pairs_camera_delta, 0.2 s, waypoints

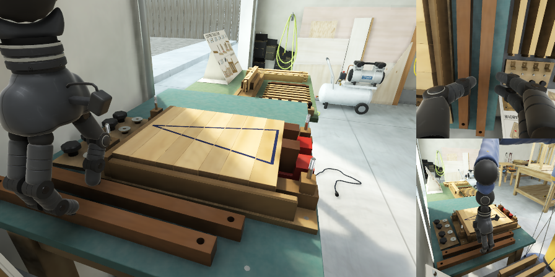R -199 73 365, -1 88 47, -31 44 -84, 39, tips 0 -31 177, 15 30 178, -15 30 178. Base. Camera 310, 1 -89 -46

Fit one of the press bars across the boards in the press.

position x=-2 y=+7 z=+4 rotation rx=+0.1 ry=-0.2 rz=+0.5 grip=+1 thumb thumb_x=+0 thumb_y=+0 thumb_z=+0 index index_x=+0 index_y=-1 index_z=+0 middle middle_x=+0 middle_y=-1 middle_z=+0
